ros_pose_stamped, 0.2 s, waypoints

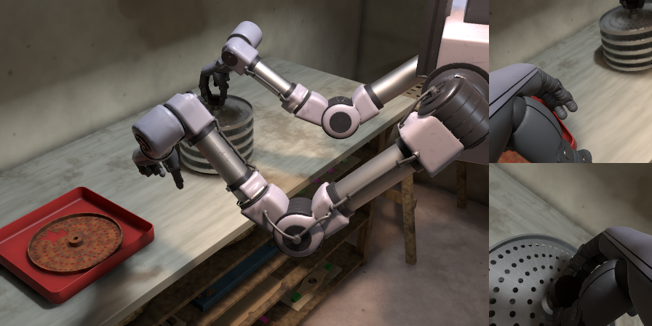R 662 -179 196, 0 2 -100, 92 -39 0, 34, tips 14 22 124, 23 71 125, 5 71 125, -12 41 57, -27 39 52. L 583 243 211, -15 -25 -96, -81 58 -2, 49, tips 15 -15 124, 23 -79 125, 5 -78 125, -11 -40 66, -27 -37 59. Base. Camera 79 1136 866, 30 -80 -52, -94 -35 -1
right_pose: {position: {x: 0.6618, y: -0.1788, z: 0.1963}, orientation: {x: -0.834, y: -0.552, z: -0.005, w: 0.006}}
right_gripper: {position: 0.0342}
right_thumb: {thumb_x: 0.0141, thumb_y: 0.0216, thumb_z: 0.1243}
right_index: {index_x: 0.0226, index_y: 0.0709, index_z: 0.1249}
right_middle: {middle_x: 0.0050, middle_y: 0.0707, middle_z: 0.1247}
right_ring: {ring_x: -0.0116, ring_y: 0.0409, ring_z: 0.0570}
right_little: {little_x: -0.0274, little_y: 0.0387, little_z: 0.0524}
left_pose: {position: {x: 0.5833, y: 0.2428, z: 0.2106}, orientation: {x: 0.449, y: -0.881, z: 0.078, w: 0.127}}
left_gripper: {position: 0.0487}
left_thumb: {thumb_x: 0.0150, thumb_y: -0.0149, thumb_z: 0.1242}
left_index: {index_x: 0.0234, index_y: -0.0789, index_z: 0.1253}
left_middle: {middle_x: 0.0050, middle_y: -0.0784, middle_z: 0.1250}
left_ring: {ring_x: -0.0113, ring_y: -0.0399, ring_z: 0.0656}
left_little: {little_x: -0.0270, little_y: -0.0375, little_z: 0.0591}
base: {forward: 0.0000, left: 0.0000, turn_left: 0.000}

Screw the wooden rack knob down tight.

right_pose: {position: {x: 0.6616, y: -0.1788, z: 0.1963}, orientation: {x: -0.945, y: -0.326, z: 0.000, w: 0.003}}
right_gripper: {position: 0.0193}
right_thumb: {thumb_x: 0.0190, thumb_y: 0.0496, thumb_z: 0.1163}
right_index: {index_x: 0.0217, index_y: 0.0578, index_z: 0.1217}
right_middle: {middle_x: 0.0050, middle_y: 0.0574, middle_z: 0.1203}
right_ring: {ring_x: -0.0114, ring_y: 0.0410, ring_z: 0.0569}
right_little: {little_x: -0.0274, little_y: 0.0395, little_z: 0.0507}
left_pose: {position: {x: 0.5834, y: 0.2424, z: 0.2106}, orientation: {x: 0.449, y: -0.881, z: 0.079, w: 0.127}}
left_gripper: {position: 0.0493}
left_thumb: {thumb_x: 0.0148, thumb_y: -0.0145, thumb_z: 0.1238}
left_index: {index_x: 0.0234, index_y: -0.0789, index_z: 0.1256}
left_middle: {middle_x: 0.0050, middle_y: -0.0781, middle_z: 0.1253}
left_ring: {ring_x: -0.0114, ring_y: -0.0398, ring_z: 0.0657}
left_little: {little_x: -0.0273, little_y: -0.0376, little_z: 0.0590}
base: {forward: 0.0000, left: -0.0002, turn_left: 0.000}
